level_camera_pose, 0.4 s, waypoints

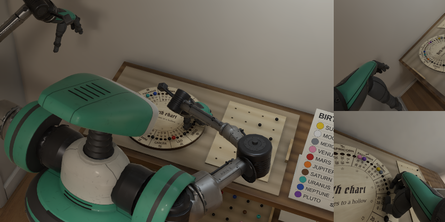R 169 1396 1282, -1 100 1, 77 0 64, 12, tips 18 28 107, 17 66 108, 7 44 72, -10 41 64, -22 40 56. L -262 1128 1394, -1 100 0, -53 0 -85, 96, tips 15 12 123, 21 -106 124, 4 -106 125, -13 -107 122, -28 -104 102. Base. Camera 1414, 4 72 69, 100 -5 0
R542849571499600501577500564012t500500500i500500500m500500500r500500500l500500500 L435782598499600500447500415096t500500500i500500500m500500500r500500500l500500500 B500500500

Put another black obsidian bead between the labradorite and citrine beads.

R543844569499600501577500564012m500500502r500500502l500500502 L434782598500600500447500415096
